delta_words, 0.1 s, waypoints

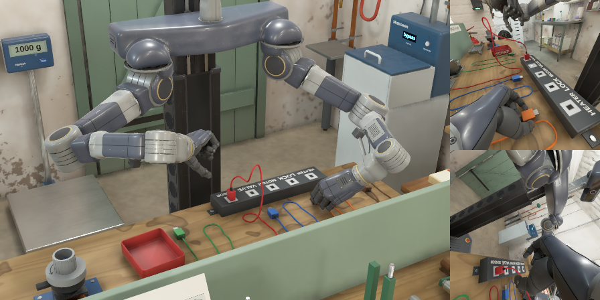R -43 734 1284, 49 82 27, 5 -34 94, 25, tips 15 19 124, 15 74 126, 7 43 74, -10 40 66, -22 39 59. L 259 884 1355, -23 86 46, 91 1 42, 11, tips 16 -29 125, 16 -67 125, 6 -43 74, -10 -40 66, -21 -39 60. Base. Camera 900, 0 48 88, 100 0 0

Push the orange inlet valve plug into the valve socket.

R near 1 tipaway 0 open 1t500499500i500500500m500500500r500500500l501500500 L left 1 down 2 tipaway 0 close 5t499496500i500503500m501500500r500500499l499500500 B500500500
